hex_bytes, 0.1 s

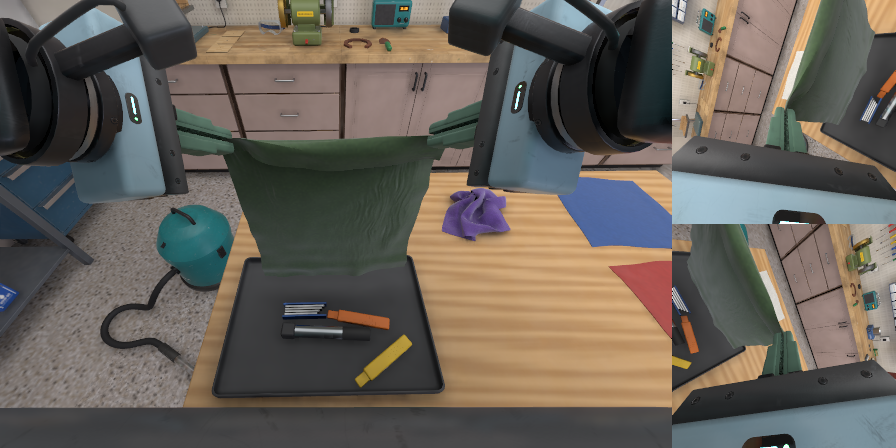R 112 142 250, -25 62 74, 13 -74 66, 2. L -125 148 247, 26 62 74, 12 74 -66, 3. Base. Head 0 49. Camera 1358, 0 75 66, 100 0 0

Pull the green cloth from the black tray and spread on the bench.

800800800800800800FFF800800800800800800F2D800800800800800
